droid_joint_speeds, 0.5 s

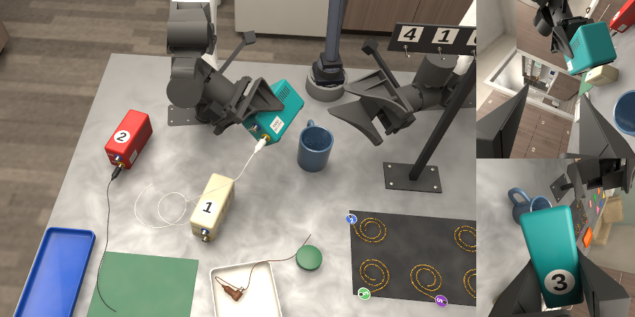R joints -7 -38 134 61 40 33, 213 -171 180, 33 73 -59, 33 50 80, 50. L joints 50 -7 163 -73 72 103, 221 -40 206, 37 -92 12, -13 -18 -97, 75. Camera 785 -270 850, -57 3 -82, 7 100 -1

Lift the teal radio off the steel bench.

[0.38, -0.27, 0.38, -1.06, -0.36, 0.98, 0.39, 0.00, 0.00, 0.00, 0.00, 0.00, 0.00, 0.00]
